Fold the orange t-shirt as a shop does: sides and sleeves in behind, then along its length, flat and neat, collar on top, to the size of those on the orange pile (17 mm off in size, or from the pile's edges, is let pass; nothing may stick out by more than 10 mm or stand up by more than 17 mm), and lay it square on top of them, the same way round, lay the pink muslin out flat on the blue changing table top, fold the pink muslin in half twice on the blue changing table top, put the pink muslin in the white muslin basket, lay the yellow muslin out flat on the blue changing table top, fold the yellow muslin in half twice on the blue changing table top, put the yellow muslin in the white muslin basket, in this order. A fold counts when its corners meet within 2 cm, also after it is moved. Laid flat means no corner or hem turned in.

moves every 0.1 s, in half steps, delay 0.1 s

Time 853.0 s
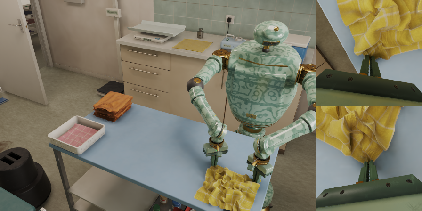C531 R567746512500600500403500477004e545667577 L612746483501600499452501588005e674666509

hold
R500508502 L502508500
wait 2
R500506500
L502506500
hold
R500508502
hold
R500506502 L502508500
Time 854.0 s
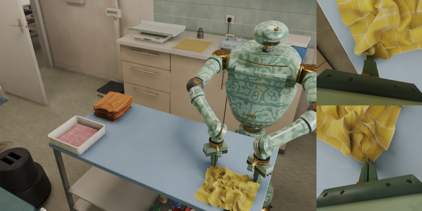C531 R567746512500600500403500477002e545668577 L612746483501600500452501588000e674666509

hold
hold
R500508500 L502506500
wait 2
R500506502 L502508500
hold
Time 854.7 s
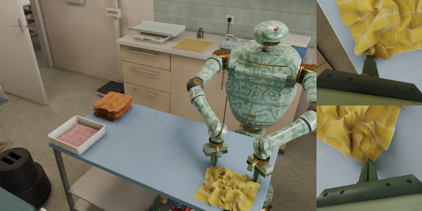C531 R567746512500600500403500477002e545668577 L612746483501600500452501588000e674666509

hold
L502506500
R500508500
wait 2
R500506502 L502508500
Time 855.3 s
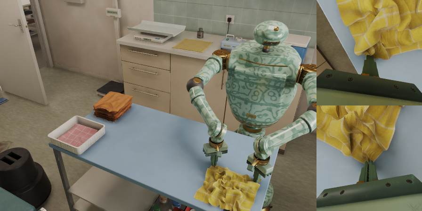C531 R567746512500600500403500477002e545668577 L612746483501600500452501588000e674666509

hold
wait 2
R500508500 L502506500
hold
hold
